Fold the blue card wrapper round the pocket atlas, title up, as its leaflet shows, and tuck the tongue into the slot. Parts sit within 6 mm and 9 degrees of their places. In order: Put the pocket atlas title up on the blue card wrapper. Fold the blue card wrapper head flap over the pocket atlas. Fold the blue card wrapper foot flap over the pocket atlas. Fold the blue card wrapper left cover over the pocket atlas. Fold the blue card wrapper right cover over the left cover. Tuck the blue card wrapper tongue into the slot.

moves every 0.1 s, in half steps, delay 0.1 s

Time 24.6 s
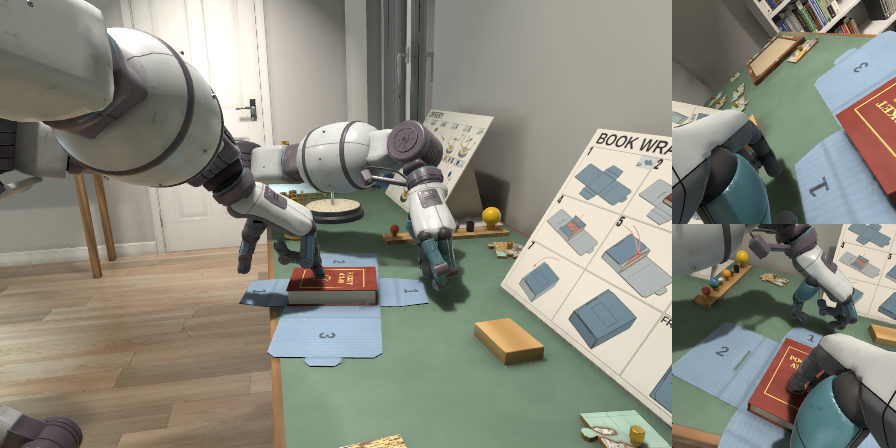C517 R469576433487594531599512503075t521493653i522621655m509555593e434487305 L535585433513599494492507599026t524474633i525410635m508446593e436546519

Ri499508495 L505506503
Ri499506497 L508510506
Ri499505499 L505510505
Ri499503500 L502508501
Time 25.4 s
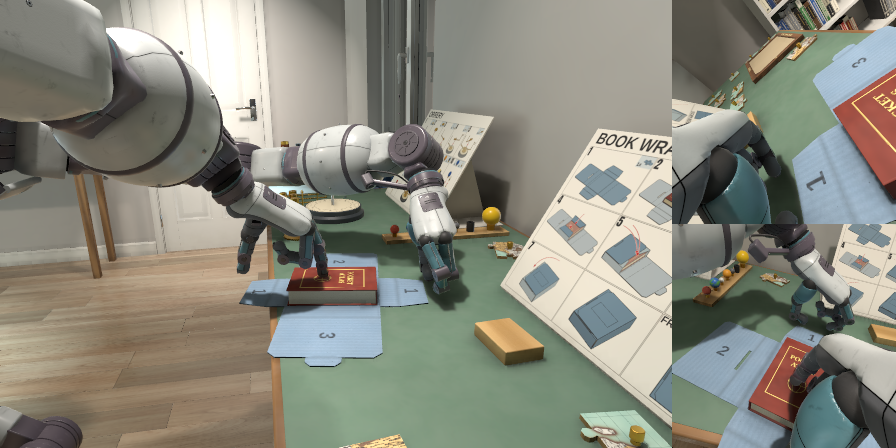C517 R469576433487594531599512503078t521493653i521628653m509555593e434487305 L536587434513599494492507599026t524474633i525410635m508446593e436547519

Ri499497501 L502508500
Ri499496501 L502508500
Ri499496501 L502508500
Ri499495501 L502510500
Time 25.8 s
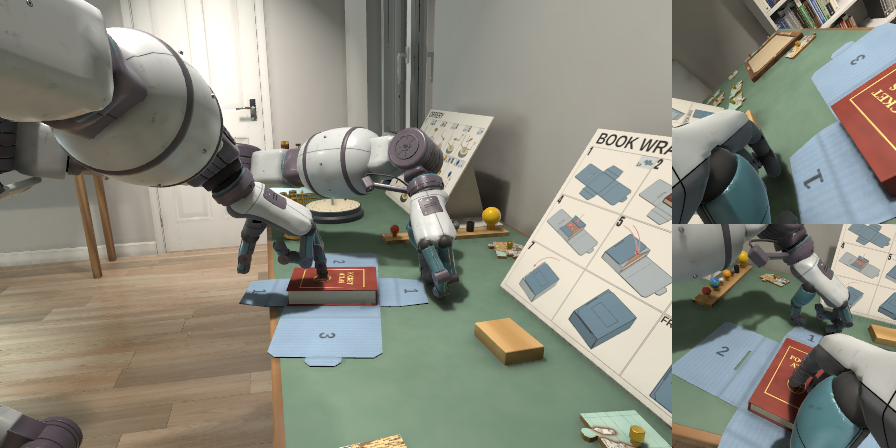C517 R469576433488594531599512503077t521493653i521627653m509555593e434487305 L536588434513599494492507599026t524474633i525410635m508446593e436548519

Ri499495502 L502510501
R502502500500500500500i499494502 L502502500
Ri499493502
Lt500501500
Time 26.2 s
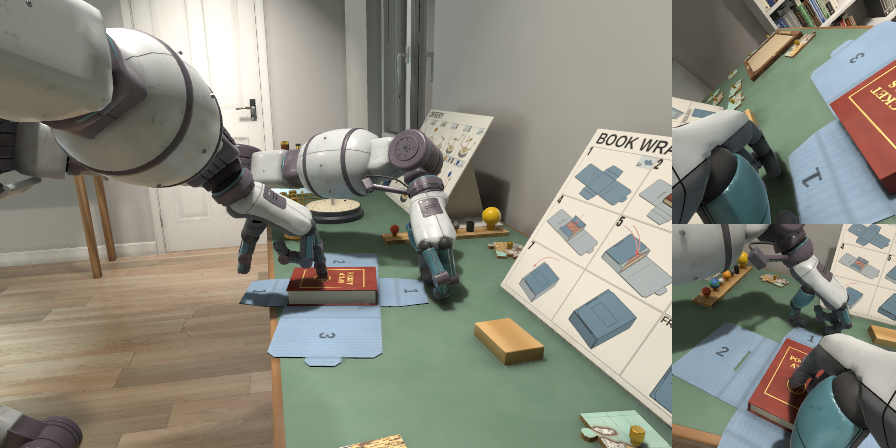C517 R469576433489594531599511503076t521493653i521624654m509555593e434487305 L536589434513599494492507599026t524474633i525410635m508446593e436548519

Ri500497501
hold
Ri501498500 Lt500501501
R500504500
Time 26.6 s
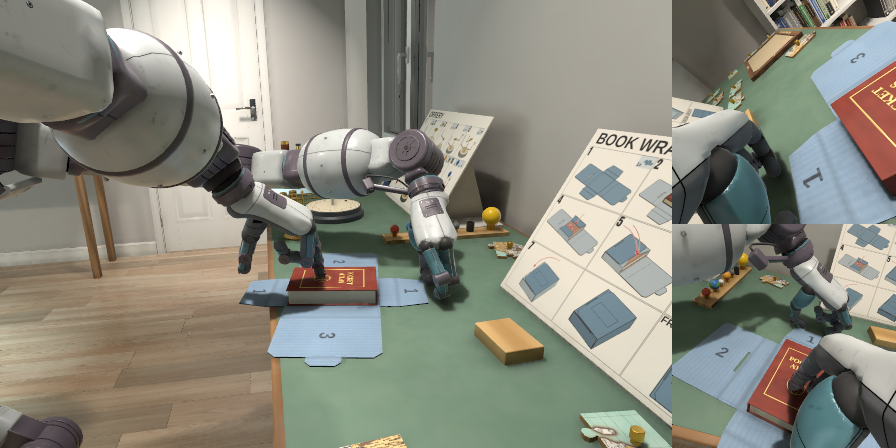C517 R470576433488594531599511503075t521493653i521622655m509555593e434487305 L536589434513599494492507599026t524474633i525410635m508446593e436548519

R500514502500500508500i501499500 L500500500
R500524502499500513500 L498498499
R499528502 L498504499
L500510500
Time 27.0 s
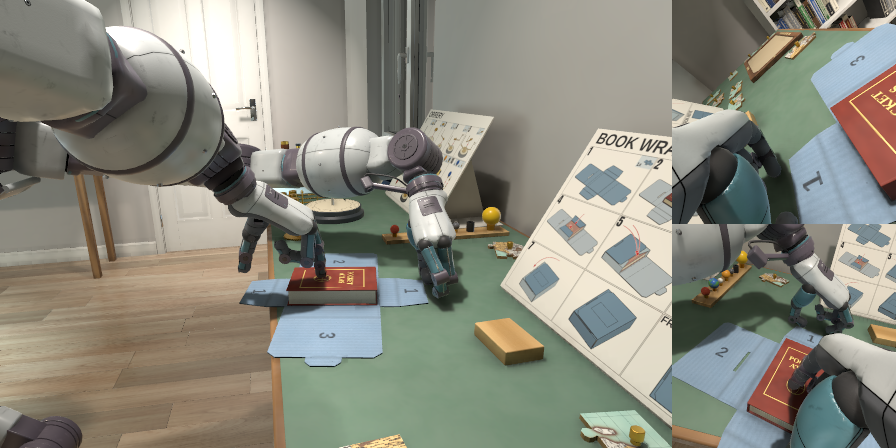C517 R470575433487594531599513503076t521493653i521623654m509555593e435487305 L535588433513599494492507599027t524475634i525410635m508446593e436548519

R500528502498500511500 L499512502
L496508501t500499500
L494506501
L494506501t502500500
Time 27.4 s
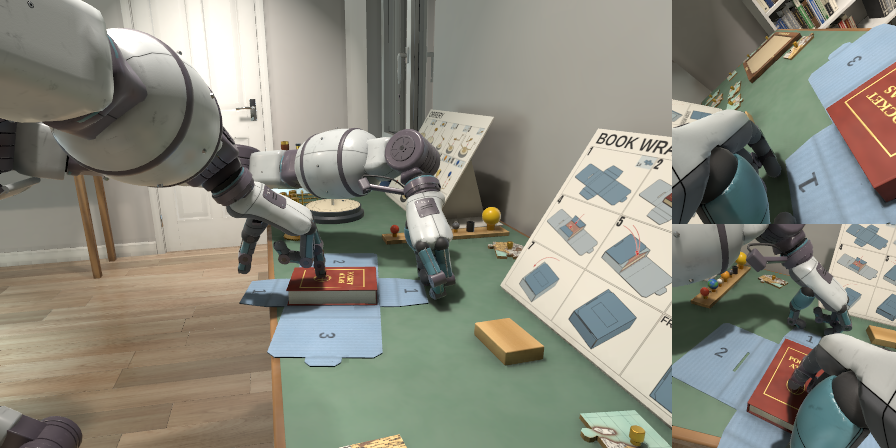C517 R470576433489595531599511502075t521493653i521623655m509555593e435487306 L534589433513599494492507599026t522474633i525410635m508446593e435549520

Lt504500500
L499506502
Lt506501500
Lt507501500
Ri500498501 L500504500502498500500
Ri500497501 L502502500504498501500t508502500
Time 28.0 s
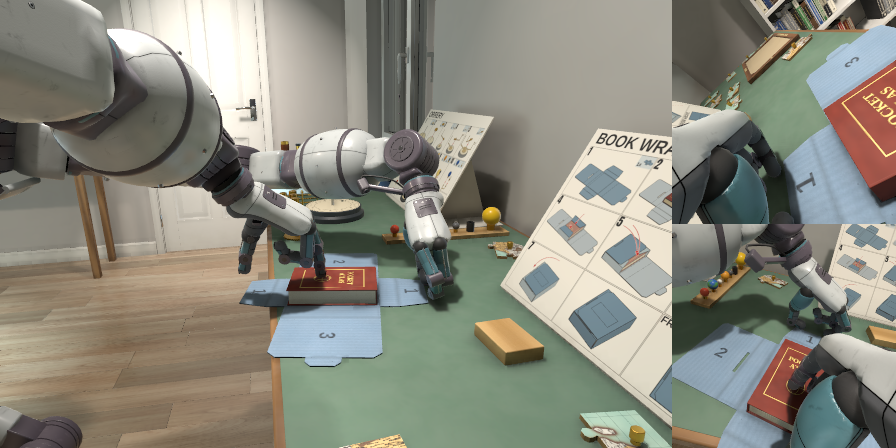C517 R470576433489595531599511502075t521493653i521622655m509555593e435487306 L534589433513599494493507599026t521473633i525410635m508446593e435549520

L503500497509498502500t509502500
L503498497517498502500
L501496496523498503500t508501501
L497496495526500506500
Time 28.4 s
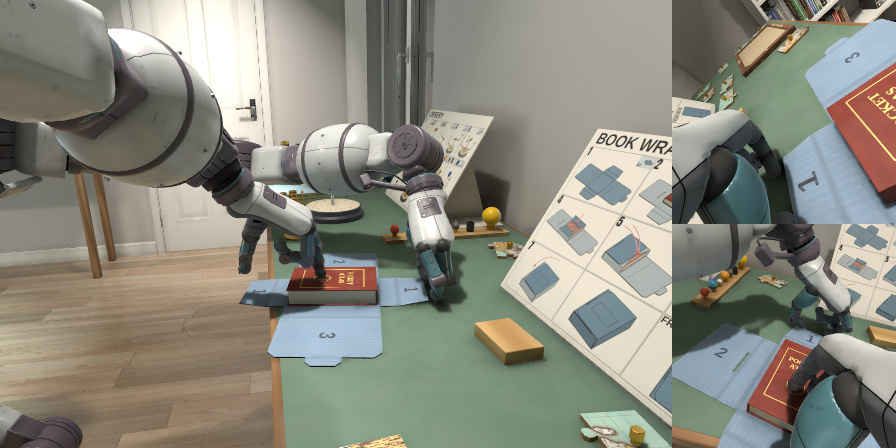C517 R470576433489595531599511502075t521493653i521622655m509555593e435487306 L534588433512599503493498600027t524474633i525410635m508446593e437546518

Ri501498500 L495498497527504510500
Ri501499500 L495500497526510512500
L493500498523512517500t508501500
L491498498515514521500
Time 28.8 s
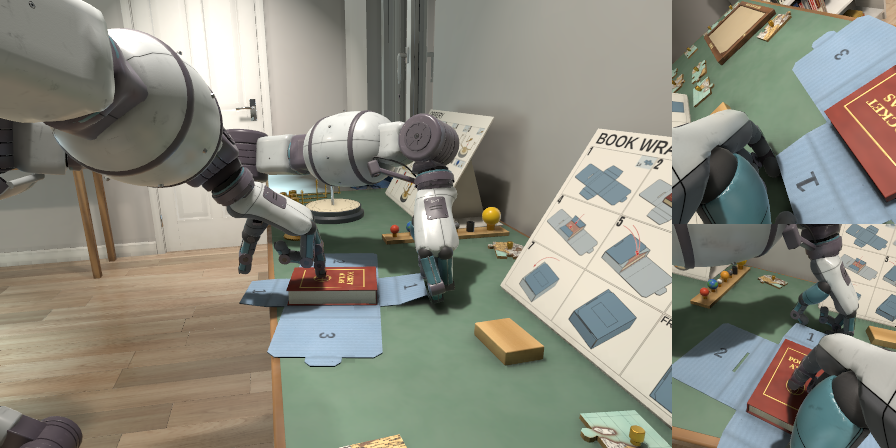C517 R470576433489595531599511502075t521493653i522622655m509555593e435487306 L533587433505598521500479598027t524475633i525410635m508446593e442539509

L491498498510516522500
Ri500498501 L494498499503514522500t507500500
Ri500497501 L494500499497510523500
L497504503487504522500
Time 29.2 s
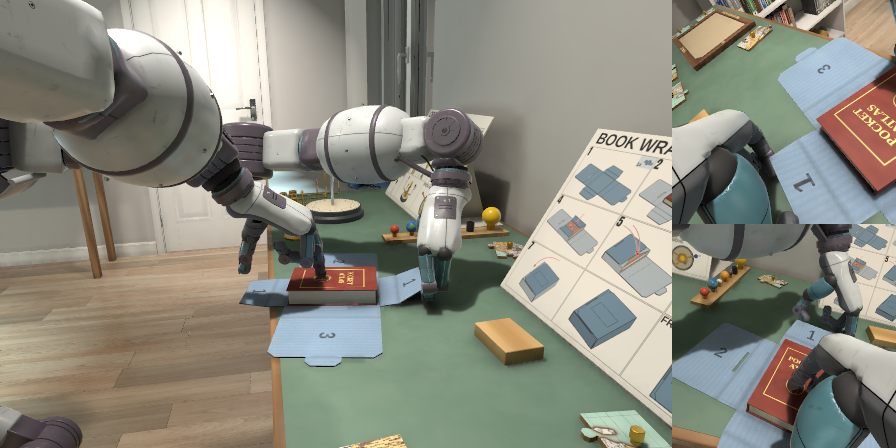C517 R470576433489595531599511502075t521493653i522622655m509555593e435487306 L532585433492596525515476596027t526475633i525409635m508446593e447535497

L499508506479498522500e500508484
L494504508476490520500t502500501
L486498510478484520500t499500502i500501500
Ri500498500 L478492512484482518500t497500501m500500499
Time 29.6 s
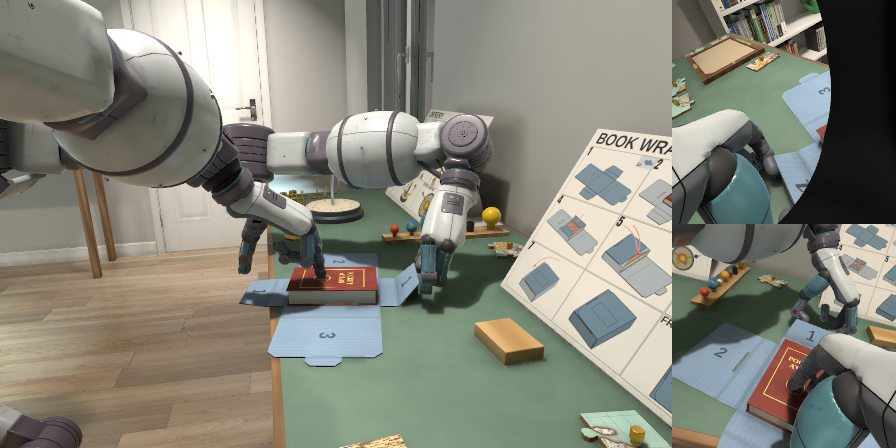C517 R470576433489595531599511502075t521493653i522622655m509555593e435487306 L529584433477597511515492599027t529474633i525409635m508446593e448535491

L476482512489482515500t496500500m500499500
L472480511494486510500t497500500i500501500m500500501
Ri501498501 L468482514497492505500t498501500m500500501
Ri501497501 L469484516498496500500
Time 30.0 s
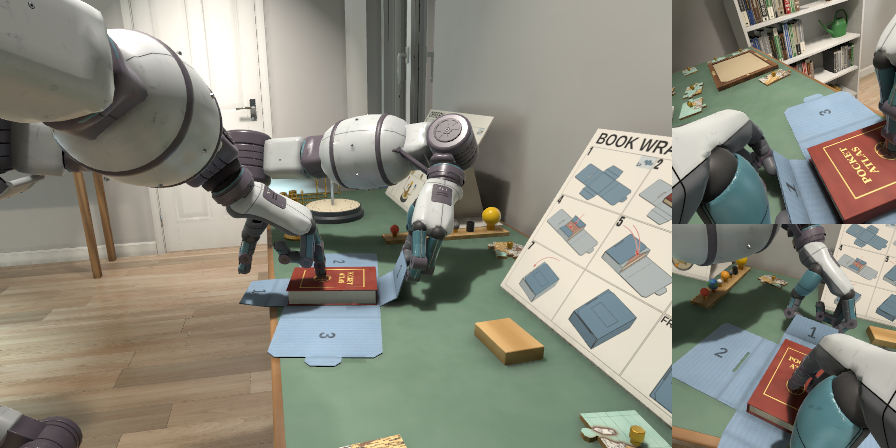C517 R470576433489595531599511502075t521493653i521622654m509555593e435487306 L523580435468595502504499600026t524474633i525409636m508445593e445540501

Ri501496501 L469486518
L468488520498498499500t501501500e480502554
Ri500496501 L468492520499500496500
L468496522499500496500
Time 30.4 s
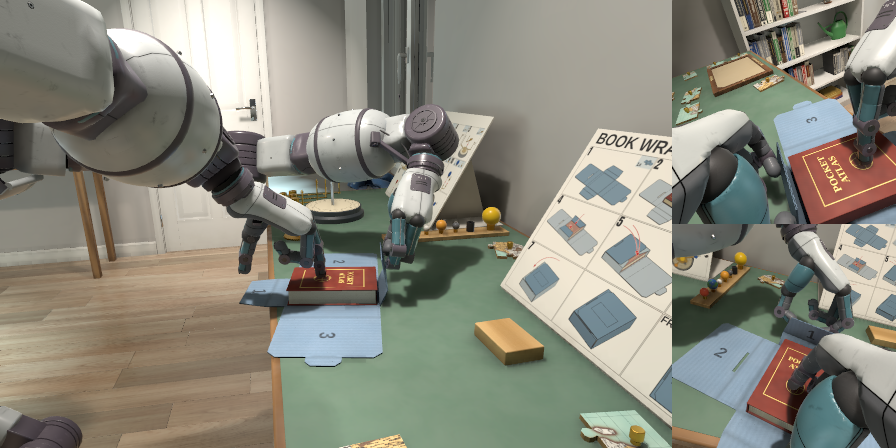C517 R470576433489595531599511502075t521493653i522622655m509555593e435487306 L515576439470595501502499600026t523474633i525410636m508446593e441541513

Ri500496501 L468502522499500496500t502501500
Ri500495501 L471510524499500496500
L473520523499500496500
L480526519i500500499
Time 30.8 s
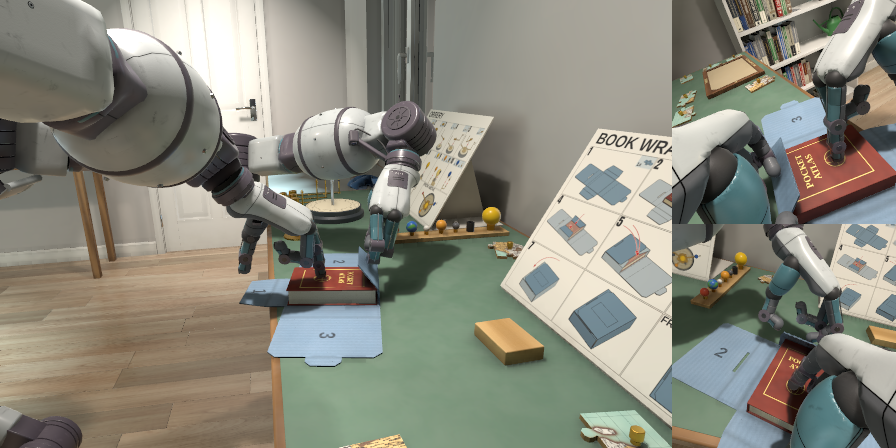C517 R470576433489595531599511502075t521493653i521622655m509555593e435487306 L507576443474597501503499600027t525475633i525409636m508446593e435543524

L489528513t499500500
L496528507
Ri501494501 L501524504
L502520501e499500502
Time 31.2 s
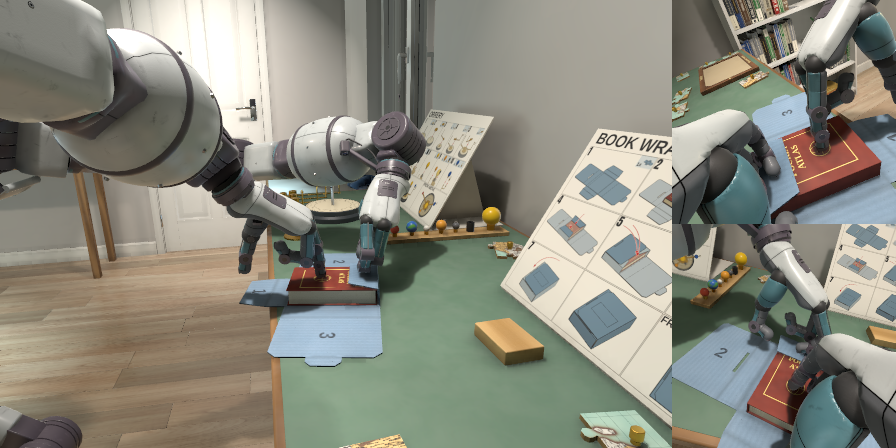C517 R470576433489595531599511502075t521493653i521622655m509555593e435487306 L505581445474597501503500600027t524475633i525409634m508446593e431546528

L504518501i500500501
Ri500493502
Ri500492502 Li500500502
Ri500491502 L503516503
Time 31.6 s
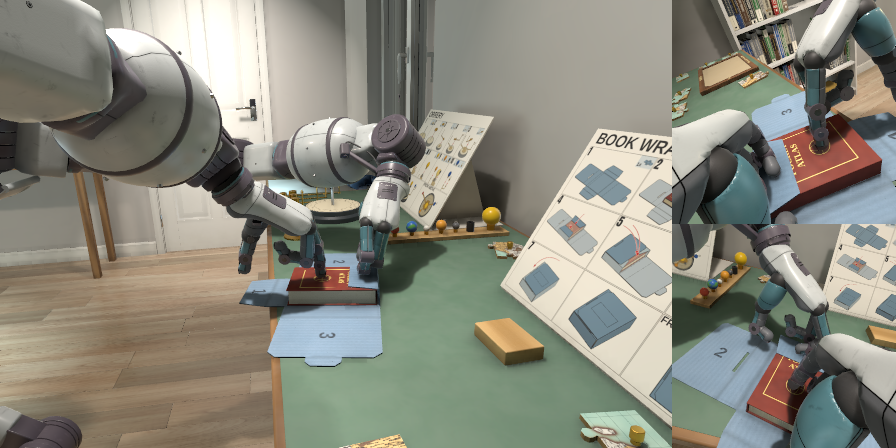C517 R470576433489595531599511502075t521493653i522622655m509555593e435487306 L505582445475597500503500600027t524475633i525410633m508446593e431546528

Ri500491502
R499524502t501503500i500494501 Li499500503
R499516502t501506500i500495500 L503518503
R496506501500500510500t500509500i499492500
R494494501499500506500t500510500i500488500 L503520505
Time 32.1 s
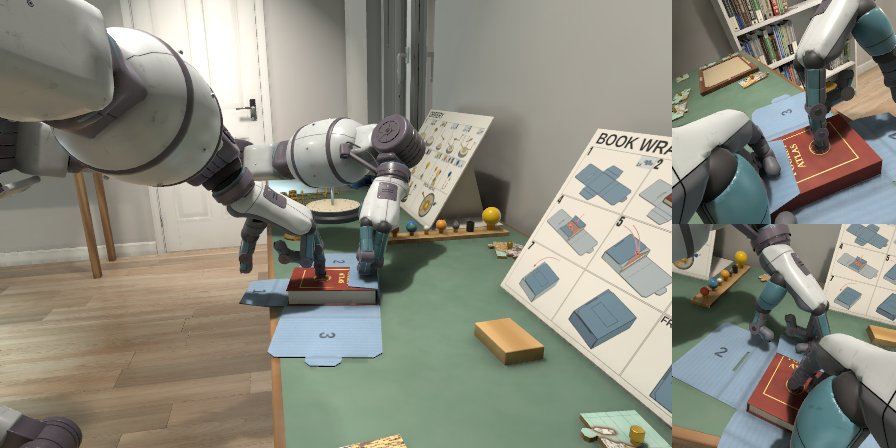C517 R469575433488594531599512502071t522497653i522623654m509555593e435487306 L505582445475597500503501600026t524475633i525411633m508446593e431547529

R492482502499500502500t500511500i500487500 Li499499504
R489484498499508494500t500510500i500490500e497482503
R484494496499518486500t500510495i500490495e501482514 Li499498504
R482502494498522482500t501511487i501489489 Li499498504
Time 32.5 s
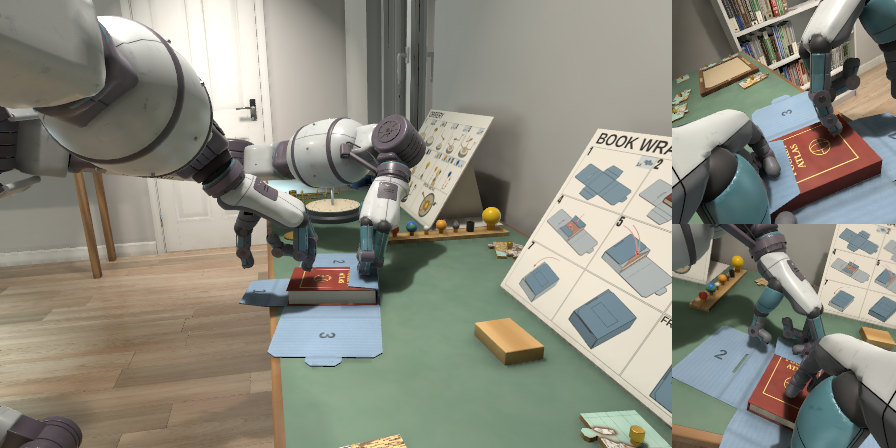C517 R467572432493595531600508498050t522510653i522607655m509555593e434485306 L505582445475597500503501600026t524475633i525410634m508446593e431547529

R482504494496524484500t502510484i502490484 Li499497504
R484504494494526485500t501505489i502491485 Li499497505
R484506494492526485500t501505491i501497492
R484508494492526485500t501505495i500501500
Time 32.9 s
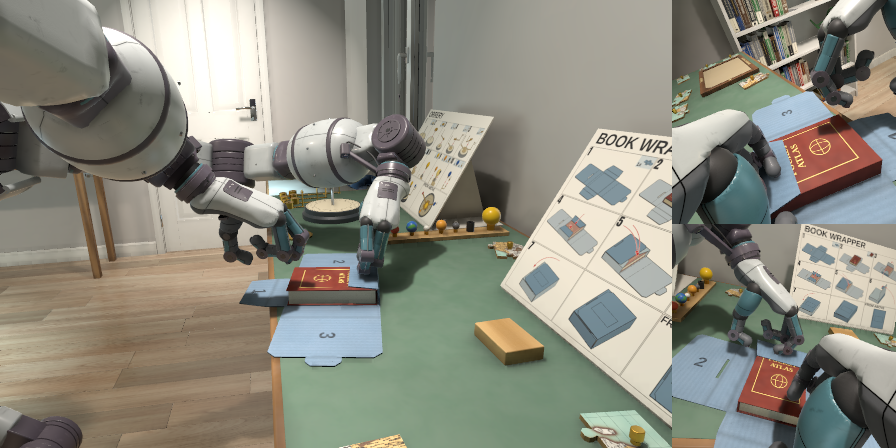C517 R463573430511596528598495479032t523521638i524592637m509555593e436483312 L505582445475597499503501600027t524475633i525410634m508446593e431547529

R486508493493526487500t501507495i500499502m500500499
R488510493491526488500t500499499i500499498m499500500e522490565 Li498496504
R486510493491528488500t499498502i500499499e522488573
R484510496489528488500t500506499i501492495m500500498e523496577
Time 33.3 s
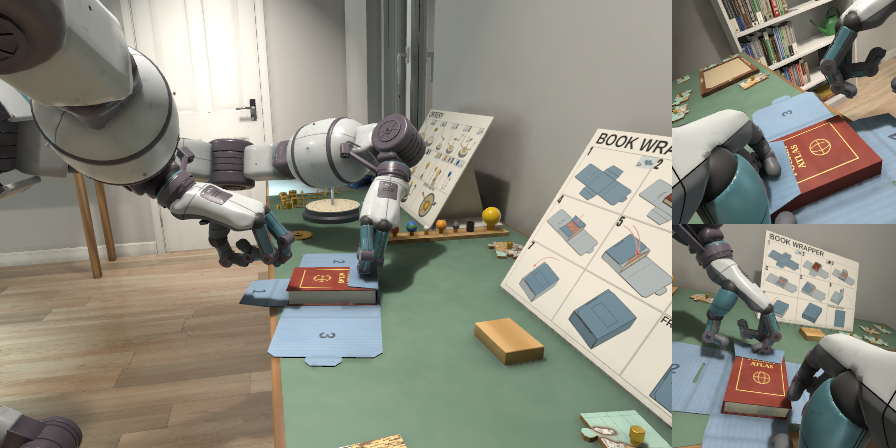C517 R461573428525595519591484461027t524526633i524591636m508555592e441482323 L505581445475597499503501600026t524475633i525410635m508446593e431547529

R486512495489528490500t500499500i500500499m500500501
R488512493489528490500t501503498i501497498m501500500 Li498496504
R486514493487528491500t500497500i499503501m500500501
R484516496487528491500e513496587 Li498495505
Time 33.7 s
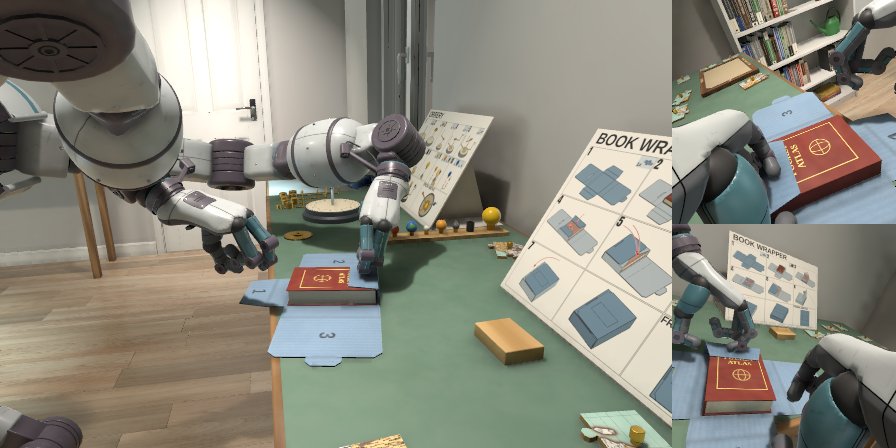C517 R457575425536593507579474445024t524527633i525589634m509554592e445483338 L505581445475597499503502600027t524475633i525410635m508446593e431547529

R485520498487526491500e506482593
R485526498488520495500e504492582
R485530498491514498500e502498565
R491530498496508499500e498494552 Li498495504
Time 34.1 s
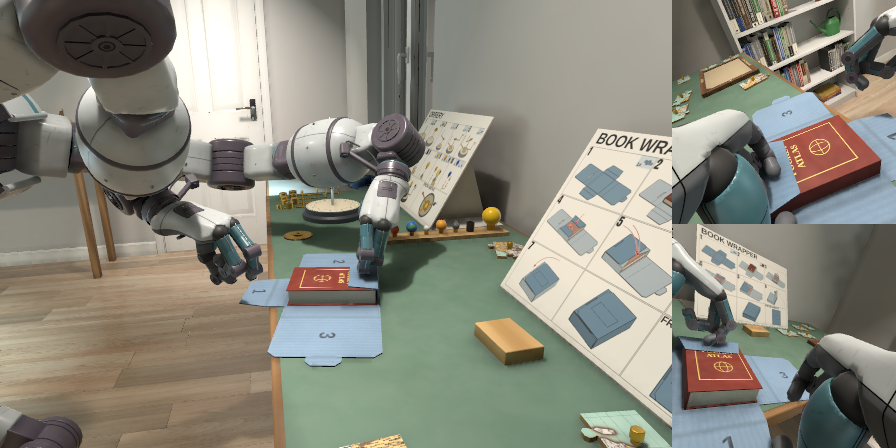C517 R454579423541591493567464435026t524526633i525590635m508555592e447481355 L505581445475597499503502600027t524475633i525409635m508446593e431547529

R496526501e498492533
R499522502e500502518
R498518500e502508510
R502512500
